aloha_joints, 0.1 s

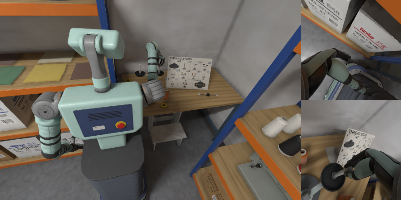R joints 54 19 19 85 31 -150 107, 565 -418 1023, 1 2 -100, 28 -96 -1, 5, tips 10 30 105, 20 45 106, 6 49 105. L joints -10 18 -5 53 94 -47 30, 196 263 504, 6 -90 -43, -42 -42 81, 81, tips 13 10 103, 18 -89 104, 3 -89 105. Torso joints 263. Base. Camera -460 -79 1657, 69 -19 -70, -21 -98 6
[-0.178, 0.312, -0.096, 0.924, 1.641, -0.813, 0.532, 1.00, 0.013, 0.010, 0.103, 0.018, -0.089, 0.104, 0.003, -0.089, 0.105, 0.950, 0.324, 0.332, 1.478, 0.539, -2.614, 1.862, 0.06, 0.010, 0.030, 0.105, 0.020, 0.045, 0.106, 0.006, 0.049, 0.105, 0.263, 0.000, 0.000, 0.000]

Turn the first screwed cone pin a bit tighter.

[-0.178, 0.311, -0.095, 0.921, 1.643, -0.814, 0.529, 1.00, 0.013, 0.010, 0.103, 0.018, -0.089, 0.104, 0.003, -0.089, 0.105, 0.840, 0.430, 0.287, 1.617, 0.757, -2.439, 1.470, 0.09, 0.010, 0.029, 0.104, 0.020, 0.047, 0.106, 0.005, 0.050, 0.105, 0.264, 0.000, 0.000, 0.000]
